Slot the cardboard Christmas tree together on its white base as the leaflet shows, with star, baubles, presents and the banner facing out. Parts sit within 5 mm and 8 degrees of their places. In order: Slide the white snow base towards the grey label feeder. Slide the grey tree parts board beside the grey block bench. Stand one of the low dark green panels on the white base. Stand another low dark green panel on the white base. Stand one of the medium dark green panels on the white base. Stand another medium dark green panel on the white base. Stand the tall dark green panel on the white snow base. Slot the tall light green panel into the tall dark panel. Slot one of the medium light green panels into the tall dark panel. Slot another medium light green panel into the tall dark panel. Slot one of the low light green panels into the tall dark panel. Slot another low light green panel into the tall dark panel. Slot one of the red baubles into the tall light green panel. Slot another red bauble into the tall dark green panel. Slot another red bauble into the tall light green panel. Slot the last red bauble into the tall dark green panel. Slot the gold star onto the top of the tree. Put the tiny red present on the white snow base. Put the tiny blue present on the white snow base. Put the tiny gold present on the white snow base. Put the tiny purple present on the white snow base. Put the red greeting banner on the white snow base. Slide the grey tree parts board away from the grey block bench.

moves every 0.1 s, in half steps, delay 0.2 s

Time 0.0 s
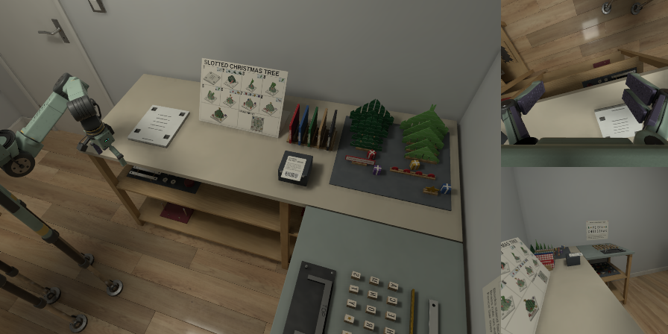C550 R349720453500600500419500559120e298687521

hold
R500494500
R500480500e500482500
R500466500e500464500
R500460500e499456502
R500466500e499464502
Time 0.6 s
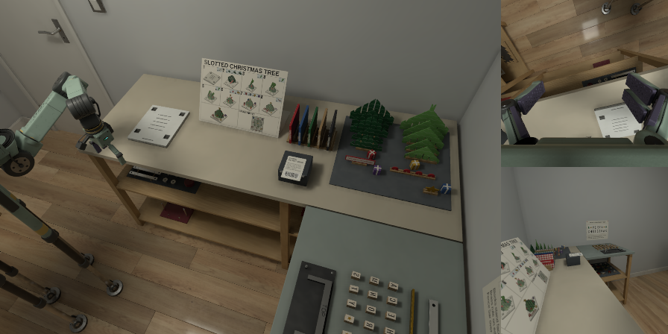C550 R349717453500600500419500559120e298686521

R500480500e500478500
hold
hold
hold
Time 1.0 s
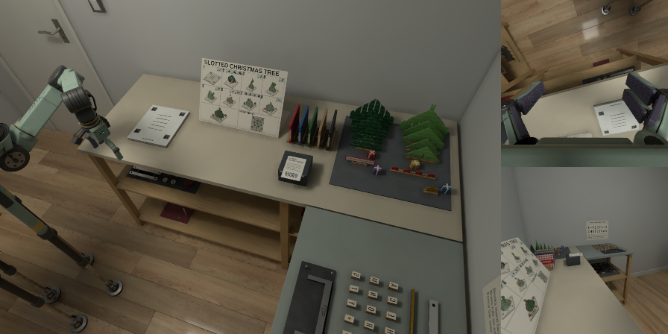C550 R349711452500600500419500559120e298678521

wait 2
B501496498
B502491496
B503485494
B504480491
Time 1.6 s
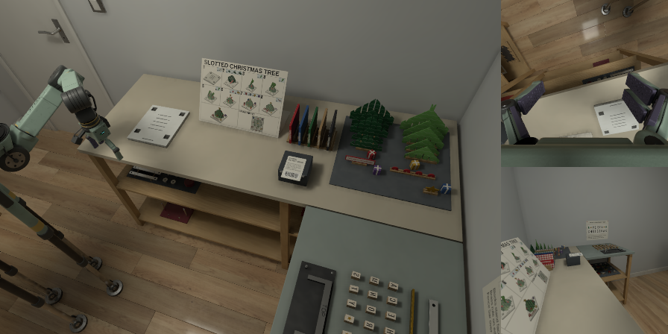C550 R349711452500600500419500559120e298678521

B505475488
B506471487
B507466485
B507464484
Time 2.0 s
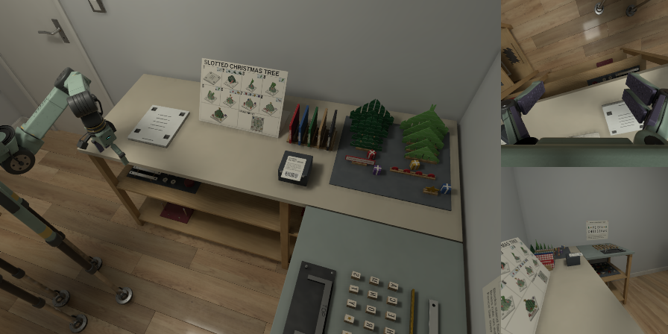C550 R358711445500600500421500561120e308678515

B508460482
B508458481
B509457480
B509457480
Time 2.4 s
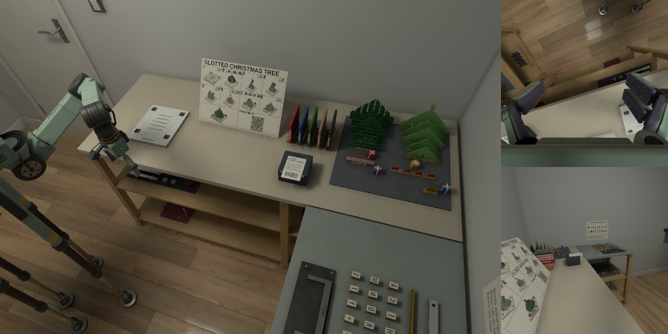C550 R373711431500600500424500565120e327678504

B509457481
B508458481
B508459481
B507462482
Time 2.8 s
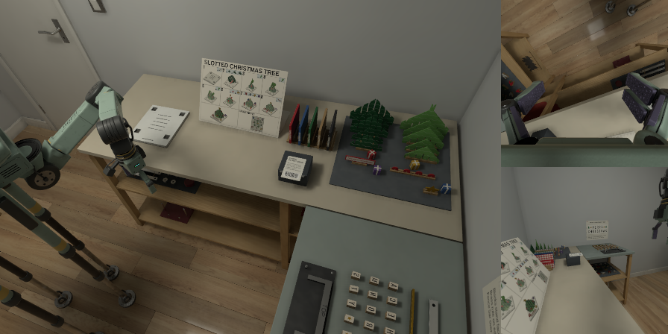C550 R391711414500600500428500569120e349678489

B507465484
B506468486
B506473488
B505477490
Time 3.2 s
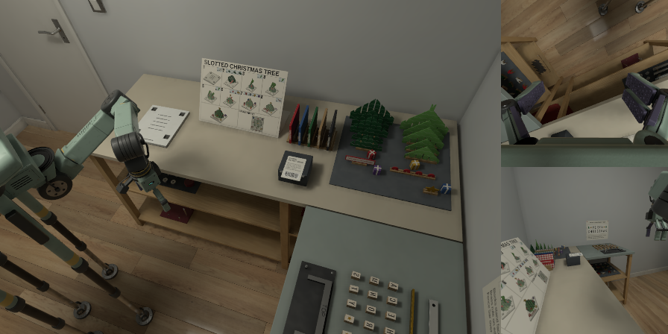C550 R407711395500600500432500573120e371678471

B504482492
B502488494
B501494496
hold
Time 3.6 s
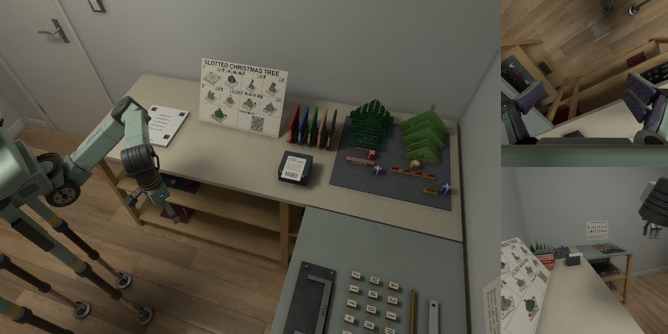C550 R415711386500600500434500575120e379678464

hold
hold
hold
hold
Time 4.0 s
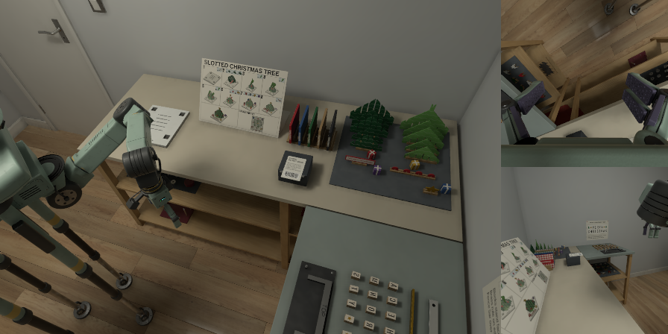C550 R416711384500600500434500575120e381678463

R499500502500494500460
R499500504500486500460
R496500511500478500460
R493502521500470500460
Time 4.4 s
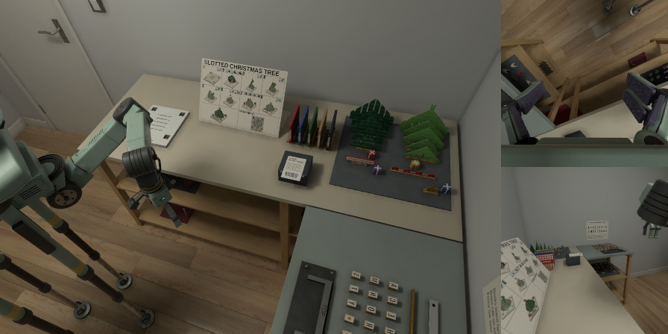C550 R416711385500600500432500574117e380678463

R488506536500464500460
R484508549500462500460
R478512566500460500461
R475514576500460500500
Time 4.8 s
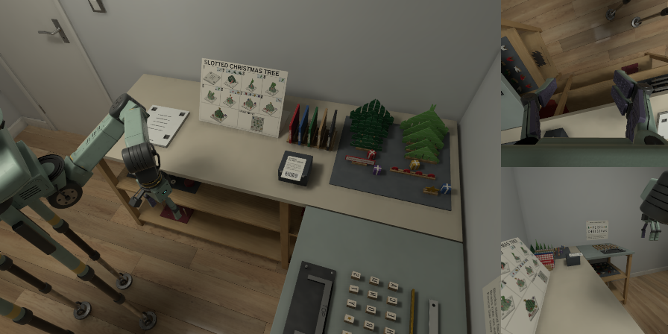C550 R414712390500600500417500556085e377676467

R470518589500460500500
R468520597499462502500
R466524602499464502500
R466524602501464503500
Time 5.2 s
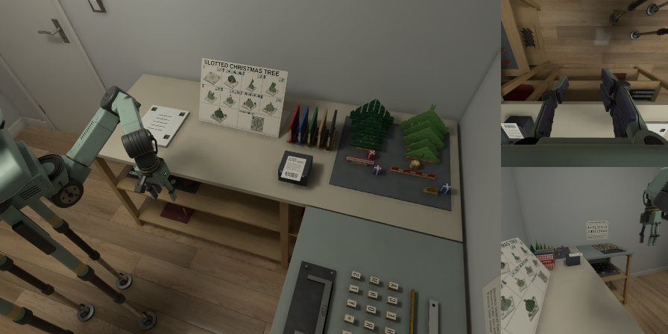C550 R408716407501600500404501529051e364677480

R465526606502464501500
R465524604502466501500
R465526604502468501500
R465526606501468503500
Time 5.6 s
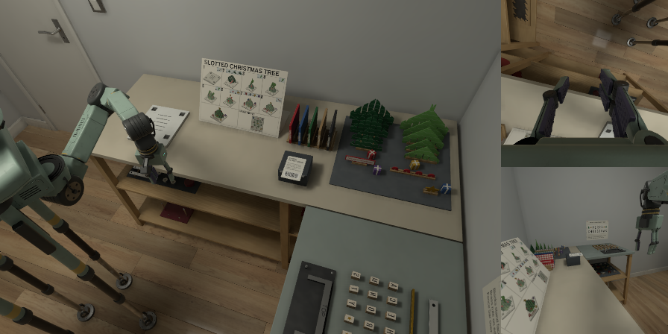C550 R400721430501600500400501503051e345682494

R466526602499470502500e396510522
R465528604500468500500e389496511
R464530608502468501500e396504508
R465530606502468501500
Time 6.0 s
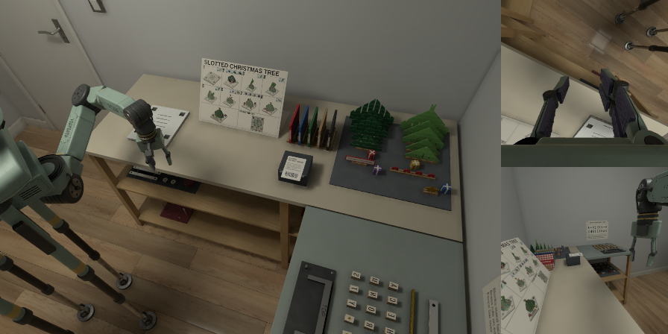C550 R393727452500600499402500480051e324688501

R465532606502466501500
R466530602502466501500
R466532602500466500500e427494486
R465534604500464500500e432486482
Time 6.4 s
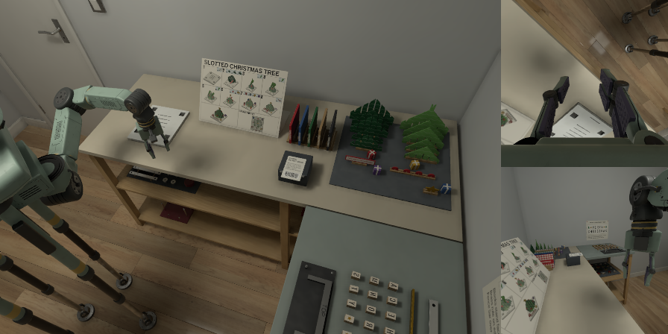C550 R385734477500600500411500454051e300693503

R466534601502464501500
R468536597502462501500
R470536591502460501500
R473534582503460499500
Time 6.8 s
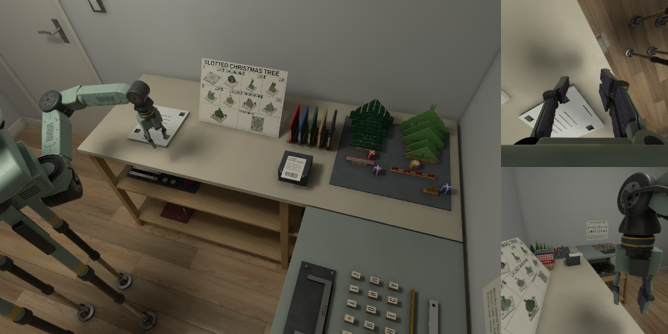C550 R377741499500600499427499432051e288693500

R480534567503460499500
R484532554502462501500
R487530538502464501500
R492524523500468500500
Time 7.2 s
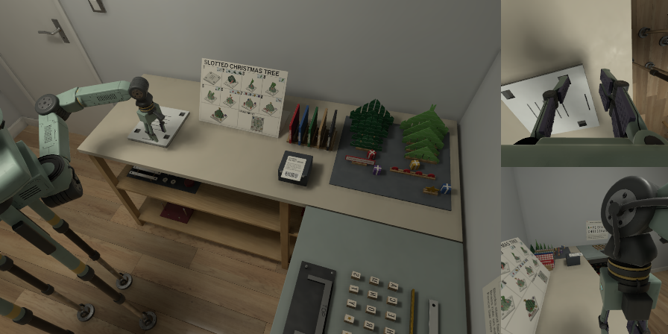C550 R373748512500600500447500415051e284695499

R496518511500476500500
R500510506502484501500
hold
hold
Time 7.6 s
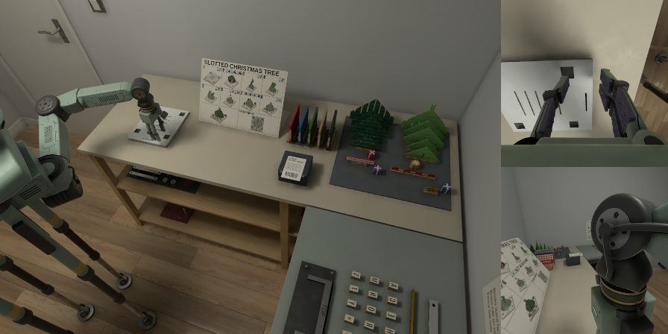C550 R371753517500600500466500406051e283697499

hold
R500508500499500497500
R499518502
R499534502
R500542500
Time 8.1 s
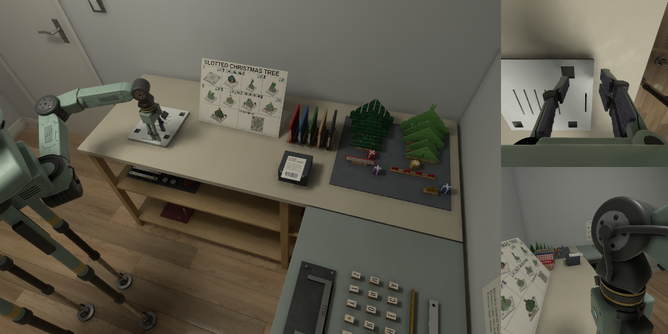C550 R371753517500600500467500406051e283697499

R501546498
R500540500
R500526500
R500516500
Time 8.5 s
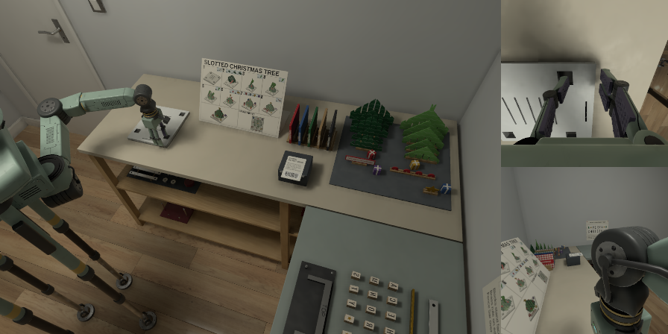C550 R371762517501600500467500405051e282701500

hold
hold
R500500500
hold
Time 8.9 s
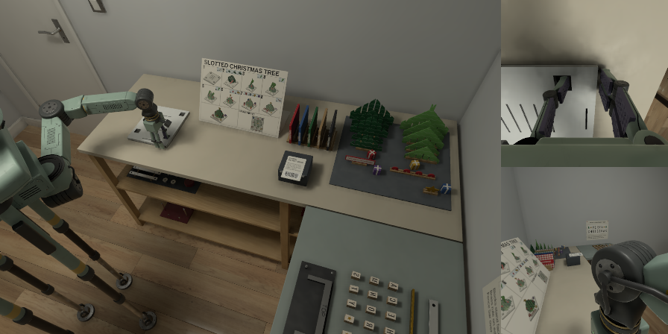C550 R371766517501600500467500406051e282703500

R500500500500500500480
hold
hold
hold
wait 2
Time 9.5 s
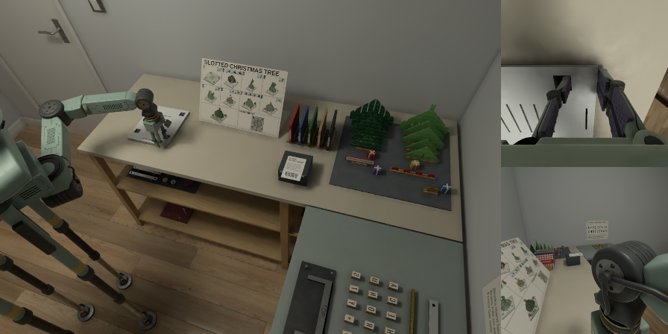C550 R371766517501600500467500406041e282703500

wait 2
R500498500
R498496499
R498494493
R494494485
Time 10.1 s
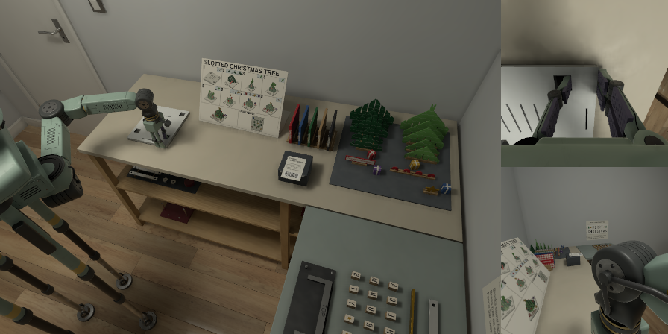C550 R371766517501600500467500406041e282703500

R494496475
R496496467
R501496458
R508496452
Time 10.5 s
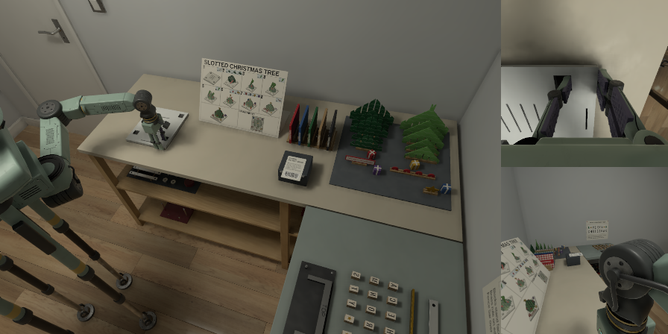C550 R370765513501600499467500406041e281703500

R519498449
R530496447
R538496449
R541496453
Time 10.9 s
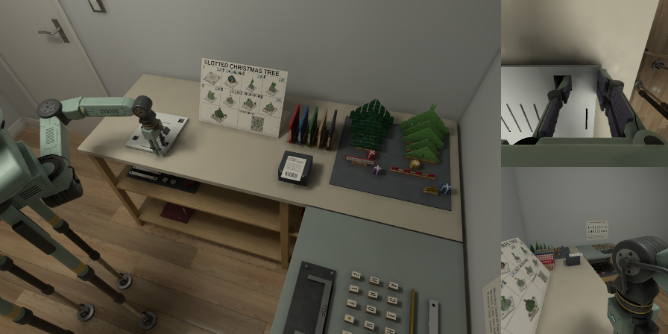C550 R373765503501600499468500405041e281702500

R544496458502502501500
R547498459
R548498463
R552498465
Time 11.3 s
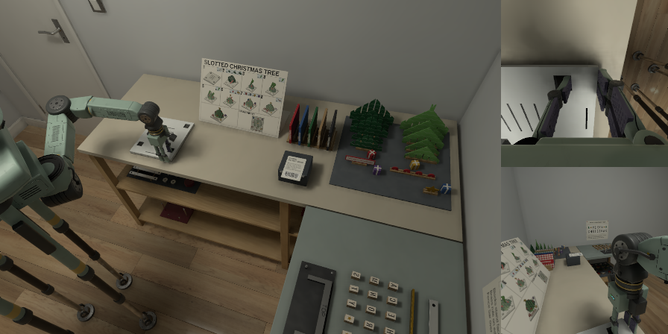C550 R382765493500600499468500405041e291700503

R553498467
R553498467501502498500
R553496469
R554496472
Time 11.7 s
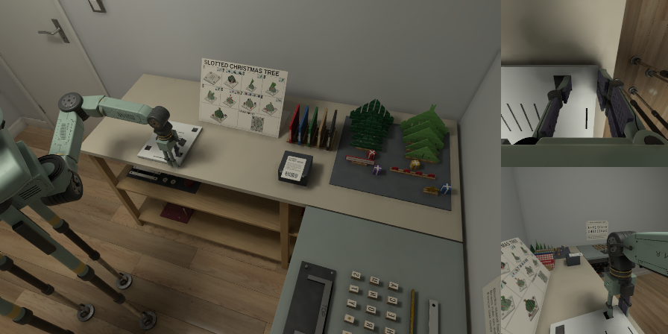C550 R393765486500600500468500405041e303699505

R556498472
R554500472
R556498472
R558498473
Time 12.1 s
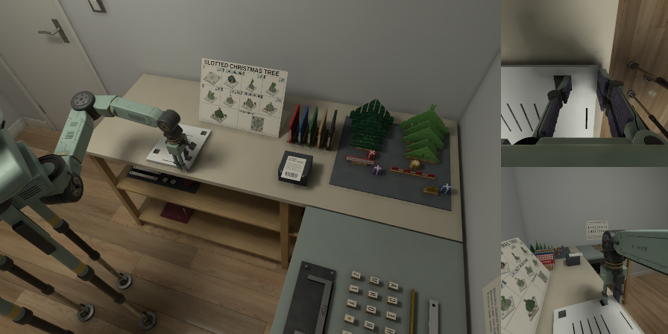C550 R404765480500600500467500405041e316699505

R555498474
R555498474
R557498475
R556498477
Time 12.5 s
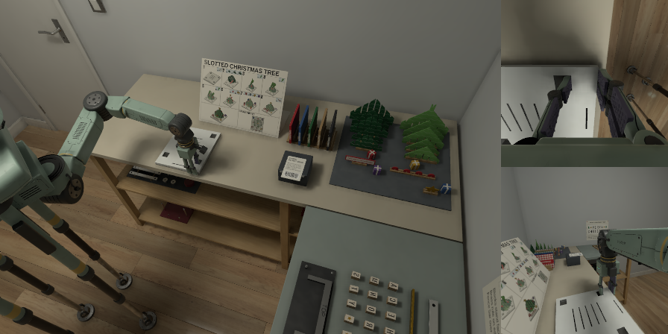C550 R418765473500600500467500406041e333699503

R558498477
R558496477
R556498477
R556498479
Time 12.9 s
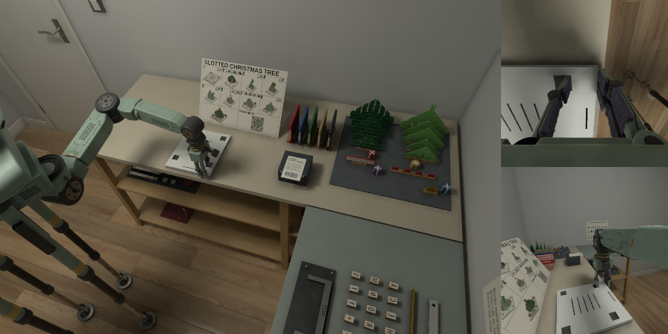C550 R429765469500600500467500405041e342699500

R558498477
R558498477
R560498478
R559498480
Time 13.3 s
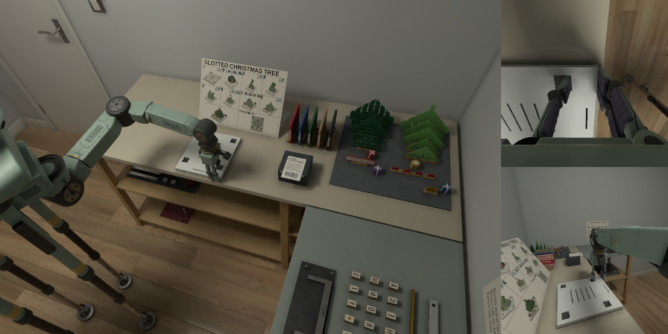C550 R441765464500600500467500406041e354700495

R558498479
R559496480
R559496480
R557498481
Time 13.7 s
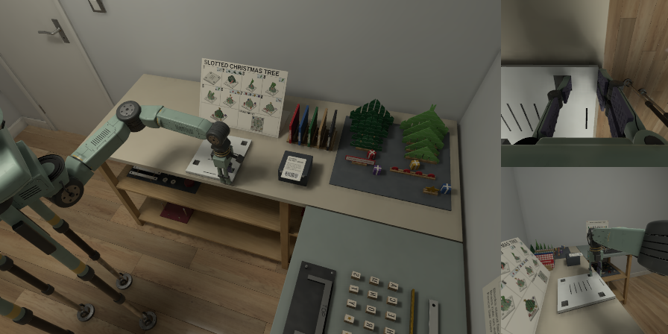C550 R454765460500600500467500406041e366701488

R559498480
R559498482
R557498481
R553498482
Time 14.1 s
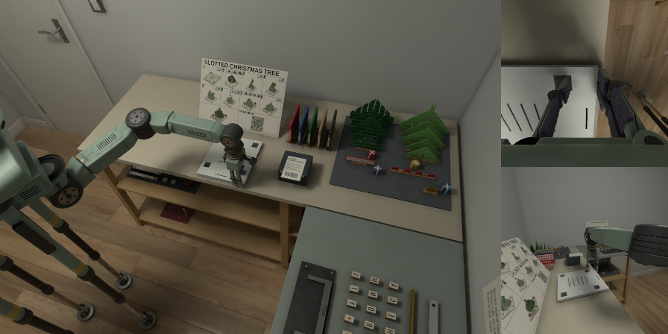C550 R466765456500600500467500406041e377703479

R545498485
R535498489
R526500492
R519502494
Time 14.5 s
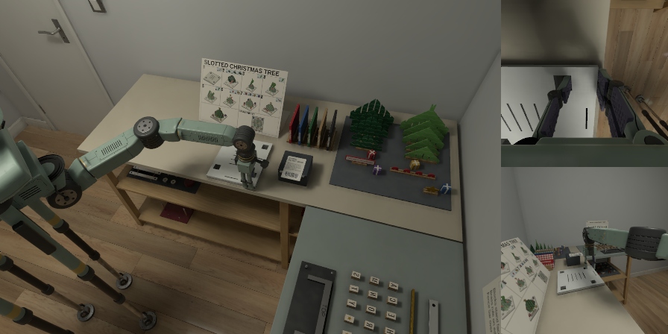C550 R477765452500600500467500406041e386705468

R511502497
R504504499498500499510
R500502500
hold
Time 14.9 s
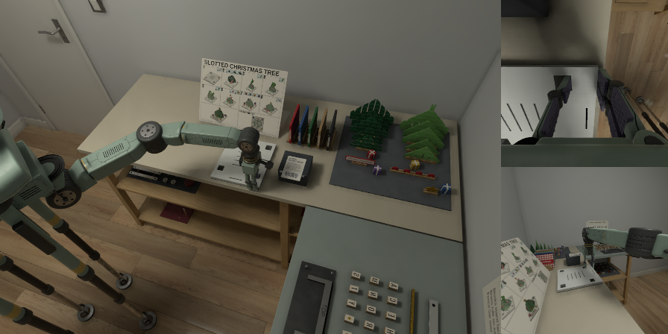C550 R480766451500600500468500405041e390706462

hold
hold
hold
hold
R500500500
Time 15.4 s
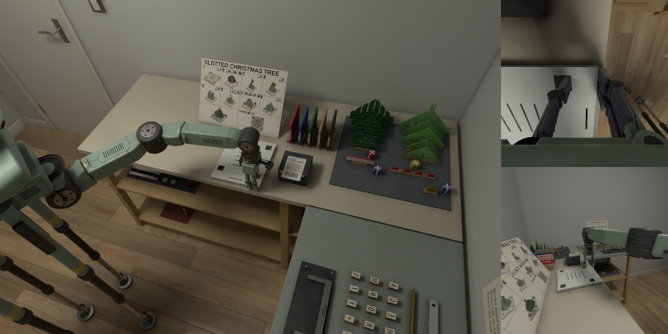C550 R480766451500600500467500405043e390706462

hold
hold
R500486500
R500468500500500500477
R500446500500502500500
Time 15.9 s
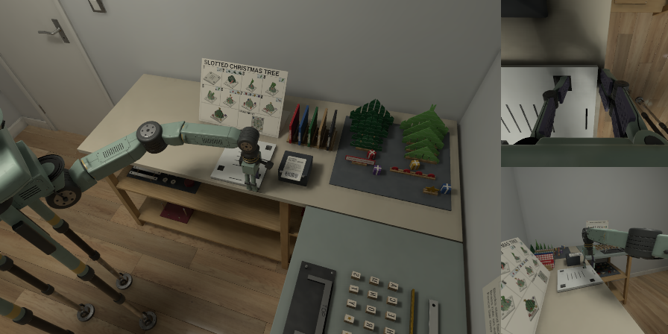C550 R480766451500600499467500405051e390706463

R499430502500504500500
R498426506500504500500
R499430508502504501500
R500452506502504501500
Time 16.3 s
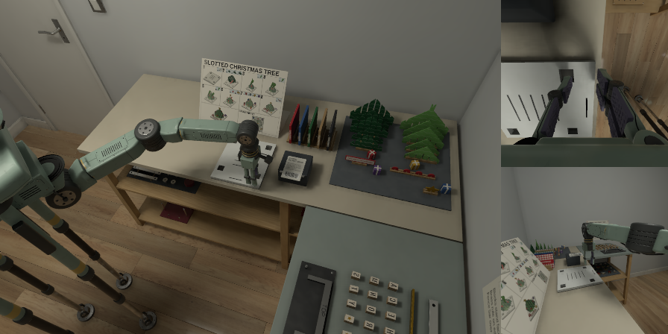C550 R480756451500600499466500406036e390701461

R501472504500504500500
R499488504
hold
hold
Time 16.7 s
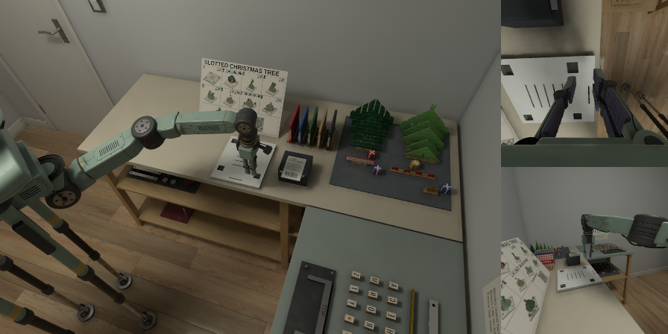C550 R480745453501600500463500407028e390696459

hold
hold
B503497500
B506493501
B510489501
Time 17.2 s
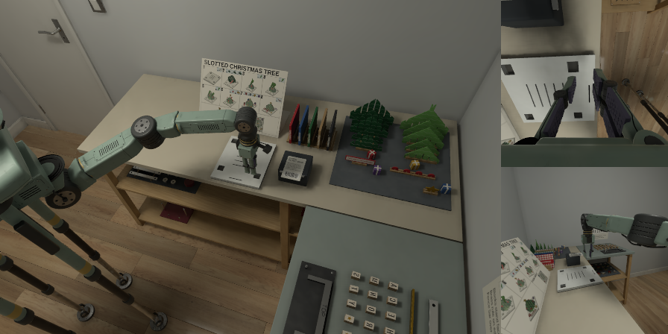C550 R480744453501600500463500407028e390696459

B512485502
B515482502
B518479502
B522475503
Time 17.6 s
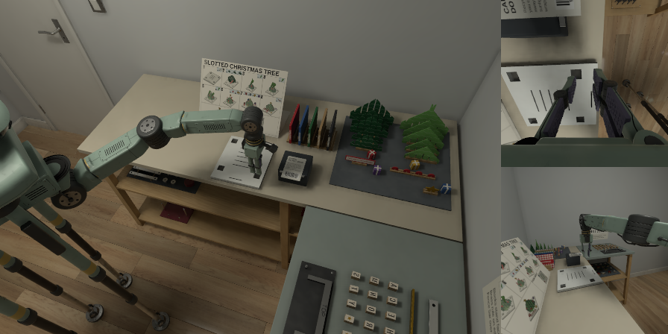C550 R487744453501600500464500407028e398696458

B524472503
B527469504
B529466503
B531463504
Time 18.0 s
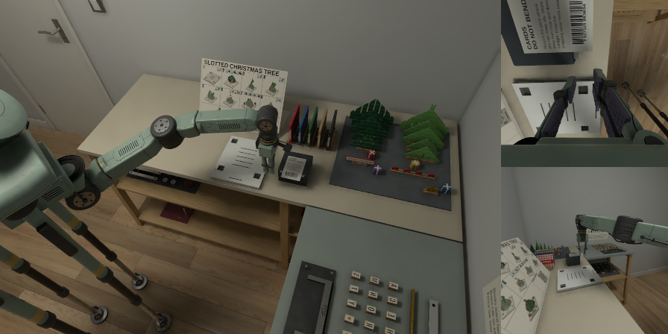C550 R500744453501600500464500407028e408696458

B532462504
B535460505
B536459505
B537456505
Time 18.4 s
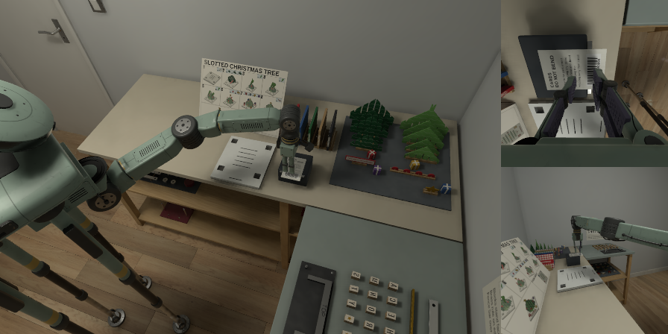C550 R519744452501600500465500406028e427696456

B537456504
B538455504
B539455505
B540454505
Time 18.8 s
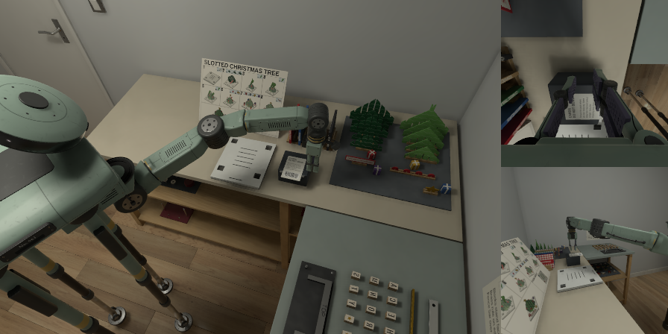C550 R545744452501600500467500406028e456696455

B539454505
B539454505
B537457505
B537458505
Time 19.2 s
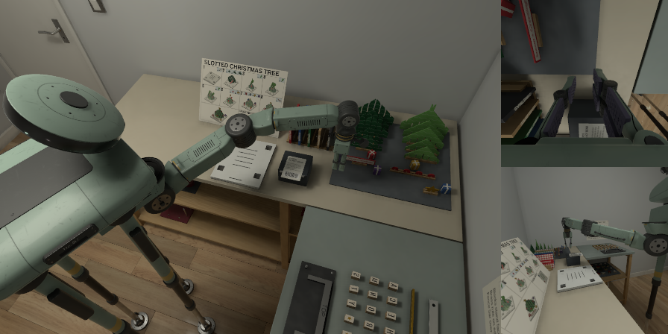C550 R567744453500600500468500405028e474696454

B536458505
B534460504
B532462504
B530464504
